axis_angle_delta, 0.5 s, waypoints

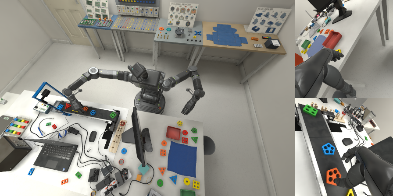R 569 -524 130, 0 0 -100, 71 71 0, 55, tips 15 12 124, 24 82 125, 6 82 125, -10 40 66, -21 39 60. L 247 473 72, 1 0 -100, -91 42 -1, 96, tips 15 12 123, 21 -106 124, 4 -106 125, -13 -107 122, -28 -104 102. Base. Camera 782 261 1163, -44 -17 -88, -29 96 -3

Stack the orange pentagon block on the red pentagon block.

right position: -0.1 -0.3 0.0; rotation: 0.98 0.10 -0.17 0.3; gripper: 5.7; thumb: 0.0 -0.2 0.0; index: 0.0 0.3 0.0; middle: 0.0 0.2 0.0; ring: 0.0 0.0 0.0; little: 0.0 0.0 0.0
left position: 0.0 -0.2 0.1; rotation: 0.64 0.58 0.51 0.2
